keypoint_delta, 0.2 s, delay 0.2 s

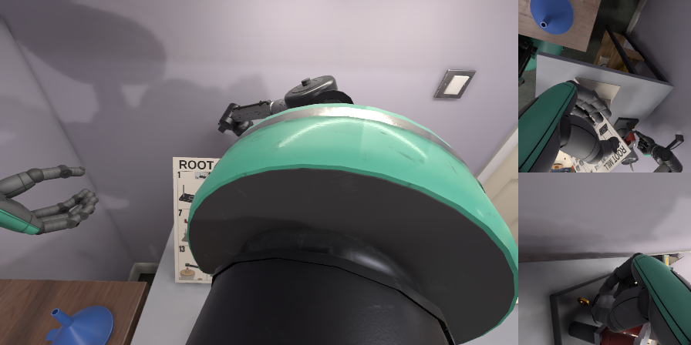R 58 489 658, 31 87 -38, 74 3 68, 8, tips 15 31 125, 16 63 126, 6 44 74, -10 40 66, -21 39 59. L -301 281 303, 53 17 83, 4 -98 18, 30, tips 15 -24 124, 21 -69 126, 4 -69 125, -12 -70 122, -28 -72 109. Base. Head -73 38. Camera 564, 3 62 78, 100 -4 0

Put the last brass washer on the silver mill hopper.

R501503500504501504497501497t500500500i500500500m500500500r500500500l500500500 L500500500501495500500504498t500500500i500501500m500500500l500500500 B500500500
